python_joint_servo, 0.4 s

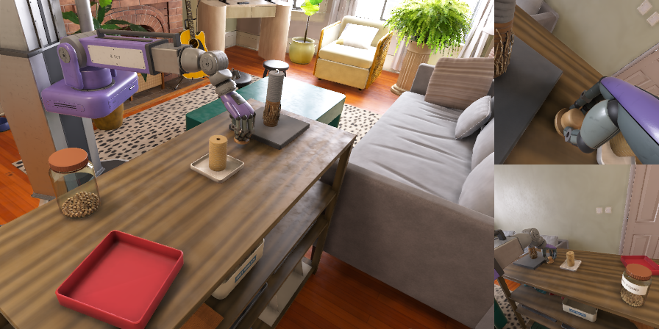R joints 18 97 84 -7 -61 11, 682 -223 44, 1 1 -100, 88 -47 0, 26, tips 14 26 122, 22 66 123, 4 66 123, -13 60 120, -27 61 108. Torso joints 414. Base. Camera 841 -1162 568, -12 82 -56, 98 19 7
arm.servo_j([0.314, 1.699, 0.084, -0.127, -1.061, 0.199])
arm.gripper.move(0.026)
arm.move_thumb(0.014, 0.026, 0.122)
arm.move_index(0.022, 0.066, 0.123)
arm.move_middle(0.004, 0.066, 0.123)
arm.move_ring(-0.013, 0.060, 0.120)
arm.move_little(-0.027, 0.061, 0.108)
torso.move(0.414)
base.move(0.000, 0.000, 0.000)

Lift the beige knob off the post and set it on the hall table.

arm.servo_j([0.312, 1.682, 0.083, -0.138, -1.046, 0.202])
arm.gripper.move(0.011)
arm.move_thumb(0.016, 0.041, 0.117)
arm.move_index(0.020, 0.055, 0.120)
arm.move_middle(0.004, 0.062, 0.121)
arm.move_little(-0.027, 0.062, 0.108)
